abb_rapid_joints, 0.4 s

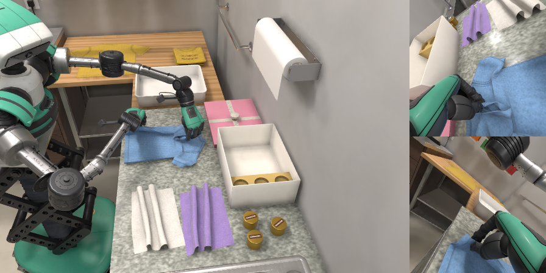R joints 71 46 -76 114 100 -41 -36, 408 41 51, 2 35 -94, 4 94 35, 0, tips 15 38 125, 21 52 126, 8 54 127, -13 47 122, -28 49 110. L joints 92 4 -84 42 96 -66 -33, 630 -40 38, -7 16 -98, -37 91 17, 0, tips 14 -48 123, 22 -54 127, 4 -45 124, -12 -47 122, -27 -49 109. Torso joints 231. Base. Camera 552 -1064 890, 11 76 -64, 99 -14 0
T_ROB_R: MoveAbsJ [71.2,46.0,-75.6,114.0,100.3,-40.9,-35.6], vmax, fine, tool0;
T_ROB_R: g_MoveTo 0.3;
T_ROB_R: Set_thumb [14.9,37.6,125.4];
T_ROB_R: Set_index [21.1,52.1,126.2];
T_ROB_R: Set_middle [7.6,53.7,126.6];
T_ROB_R: Set_ring [-12.7,47.1,121.5];
T_ROB_R: Set_little [-28.0,48.8,109.6];
T_ROB_L: MoveAbsJ [91.8,3.5,-84.3,41.9,96.3,-65.7,-32.8], vmax, fine, tool0;
T_ROB_L: g_MoveTo 0.0;
T_ROB_L: Set_thumb [13.9,-48.3,122.8];
T_ROB_L: Set_index [22.1,-53.9,126.7];
T_ROB_L: Set_middle [4.0,-44.9,124.3];
T_ROB_L: Set_ring [-12.4,-46.8,121.9];
T_ROB_L: Set_little [-27.5,-49.2,109.5];
Set_torso [230.6];
Set_base [0.0,0.0,0.0];

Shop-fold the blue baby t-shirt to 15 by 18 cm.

T_ROB_R: MoveAbsJ [64.4,49.2,-72.1,114.0,107.3,-37.6,-46.8], vmax, fine, tool0;
T_ROB_R: g_MoveTo 0.0;
T_ROB_R: Set_thumb [22.1,85.2,96.6];
T_ROB_R: Set_index [18.4,24.3,112.0];
T_ROB_R: Set_middle [4.9,38.1,118.1];
T_ROB_R: Set_ring [-12.7,47.1,121.1];
T_ROB_R: Set_little [-27.8,49.2,109.5];
T_ROB_L: MoveAbsJ [91.6,3.0,-84.2,41.2,96.2,-65.6,-33.1], vmax, fine, tool0;
T_ROB_L: Set_thumb [21.8,-86.6,96.4];
T_ROB_L: Set_index [18.5,-25.0,112.1];
T_ROB_L: Set_middle [5.4,-34.4,117.9];
T_ROB_L: Set_ring [-12.4,-47.5,121.8];
